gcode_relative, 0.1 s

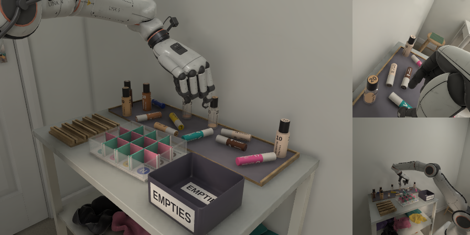R 773 23 924, 24 -5 -97, -3 -100 4, 27, tips 21 33 176, 22 100 178, 9 62 105, -14 57 93, -31 55 85. Base. Camera 115 -455 1200, 71 60 -38, 65 -76 1

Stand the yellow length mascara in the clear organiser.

G91 G1 X17.8 Y-0.4 Z4.7 A0.5 B-1.4 C0.3 S26.5
